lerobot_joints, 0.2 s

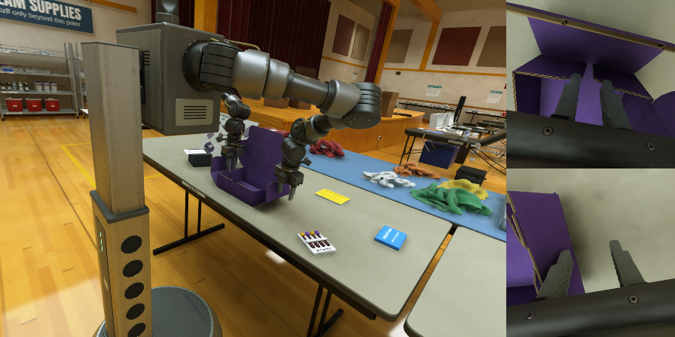R joints 82 40 -120 117 -46 -29 -24, 444 -225 886, 21 17 -96, 5 -99 -16, 47. L joints 82 14 -116 105 -65 -14 91, 432 117 880, 0 0 -100, 100 5 0, 26. Torso joints 844. Base. Camera -331 -813 1319, 66 67 -33, 74 -67 11
{"right_j1.pos": 82.4, "right_j2.pos": 40.0, "right_j3.pos": -119.6, "right_j4.pos": 117.3, "right_j5.pos": -46.5, "right_j6.pos": -28.7, "right_j7.pos": -24.4, "right_grip.pos": 43, "left_j1.pos": 82.5, "left_j2.pos": 14.4, "left_j3.pos": -115.7, "left_j4.pos": 104.5, "left_j5.pos": -65.0, "left_j6.pos": -13.9, "left_j7.pos": 91.3, "left_grip.pos": 23, "t1.pos": 844.1, "forward.pos": 0.0, "left.pos": 0.0, "turn_left.pos": 0.0}

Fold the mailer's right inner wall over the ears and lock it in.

{"right_j1.pos": 80.0, "right_j2.pos": 41.7, "right_j3.pos": -116.2, "right_j4.pos": 118.3, "right_j5.pos": -40.0, "right_j6.pos": -26.6, "right_j7.pos": -27.6, "right_grip.pos": 43, "left_j1.pos": 82.0, "left_j2.pos": 14.4, "left_j3.pos": -116.0, "left_j4.pos": 104.1, "left_j5.pos": -64.6, "left_j6.pos": -14.0, "left_j7.pos": 90.9, "left_grip.pos": 24, "t1.pos": 843.6, "forward.pos": 0.0, "left.pos": 0.0, "turn_left.pos": 0.0}
